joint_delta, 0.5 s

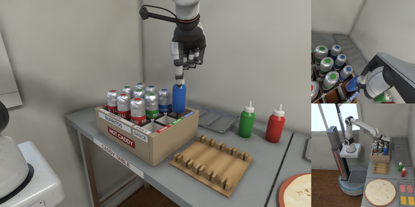R joints 31 11 93 16 73 -95, 603 -179 1115, 0 0 -100, 86 50 0, 14, tips 22 42 176, 22 91 178, 9 64 89, -14 61 80, -31 60 72. Torso joints 502. Base. Camera 96 -541 1263, 67 64 -36, 69 -73 -1

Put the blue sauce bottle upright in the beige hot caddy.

R501528575573402456486t500507498i500494498m500499501r500500500l501500500 B500500500
